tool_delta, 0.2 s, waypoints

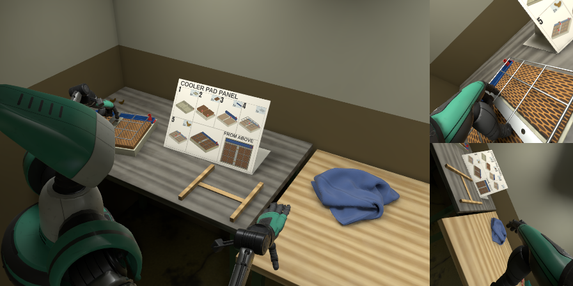R 161 892 860, 46 86 21, 9 -28 95, 96, tips 15 -33 109, 21 127 110, 4 128 111, -12 128 107, -30 122 87. L -472 1022 1686, 0 100 0, -62 0 -79, 43, tips 15 -12 124, 15 -94 126, 6 -45 63, -10 -43 56, -22 -42 51. Base. Camera 1923, 0 56 83, 100 1 0

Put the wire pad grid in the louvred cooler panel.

R500500500500500500500t500499499i500501499m500500500r500500500l500501499 L501500505500500500485t501482498i500516501m500501501r501501501l501501501 B500500500
